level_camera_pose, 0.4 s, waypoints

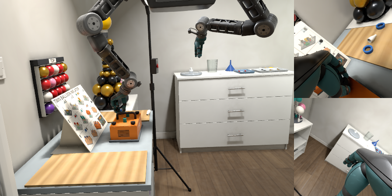R 340 82 1590, 0 100 0, 7 0 100, 96, tips 15 -12 123, 21 106 124, 4 106 125, -13 107 122. L -180 370 1324, -1 100 -1, 84 0 -54, 17, tips 15 -27 124, 24 -59 126, 6 -60 125, -10 -40 61. Base. Camera 476, -1 22 98, 100 6 0
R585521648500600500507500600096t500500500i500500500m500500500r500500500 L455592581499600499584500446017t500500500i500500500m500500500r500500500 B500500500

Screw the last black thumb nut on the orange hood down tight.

R585520648 L455592581500600499514499401003t501490498i498506498m500505498r500499496
